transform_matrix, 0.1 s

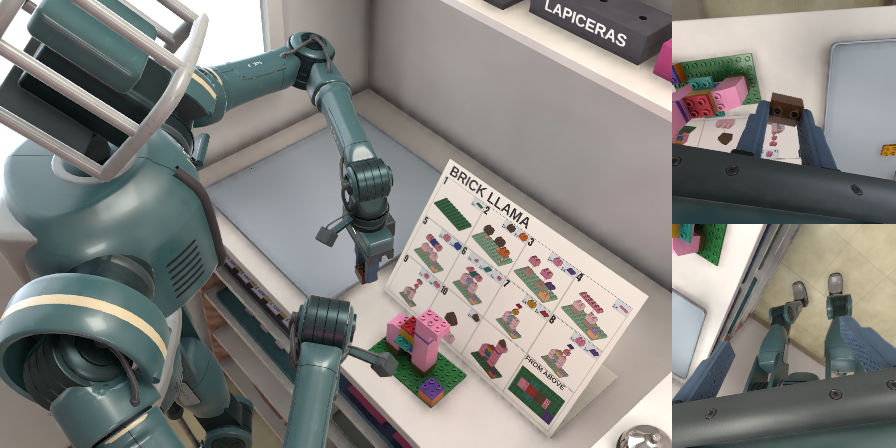R 298 -77 214, -7 26 -96, -5 -96 -26, 110. L 366 182 162, 0 1 -100, -41 91 0, 30. Base. Camera 347 -661 1120, -3 70 -71, 100 3 -1
right matrix: 0.997 -0.048 -0.067 0.298 -0.029 -0.965 0.262 -0.077 -0.077 -0.260 -0.963 0.214; gripper: 0.110
left matrix: -0.910 -0.414 0.005 0.366 -0.414 0.910 0.005 0.182 -0.006 0.003 -1.000 0.162; gripper: 0.030
base: 0.000 0.000 0.000

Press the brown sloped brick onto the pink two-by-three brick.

left matrix: -0.966 -0.260 0.005 0.378 -0.260 0.966 0.005 0.170 -0.006 0.003 -1.000 0.168; gripper: 0.000
